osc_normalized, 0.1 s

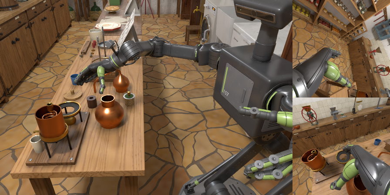R 625 -212 224, 54 44 -72, 64 -77 0, 96, tips 16 -21 118, 21 115 119, 4 115 120, -13 115 117, -27 110 98. L 351 369 396, 86 -46 -20, -35 -84 42, 96, tips 15 12 123, 21 -106 124, 4 -106 125, -13 -107 122, -28 -104 102. Base. Camera 621 628 699, -23 -81 -55, -96 27 -1

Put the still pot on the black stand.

[-0.124, -0.077, -0.037, -0.008, 0.001, 0.009, -1.00, 0.000, 0.000, 0.000, 0.000, 0.000, 0.000, 0.000, 0.000, 0.000, 0.000, 0.000, 0.000, 0.000, 0.000, 0.000, -0.002, -0.002, 0.001, 0.000, 0.000, 0.000, -1.00, 0.000, 0.000, 0.000, 0.000, 0.000, 0.000, 0.000, 0.000, 0.000, 0.000, 0.000, 0.000, 0.000, 0.000, 0.000, 0.000, 0.000, 0.000]
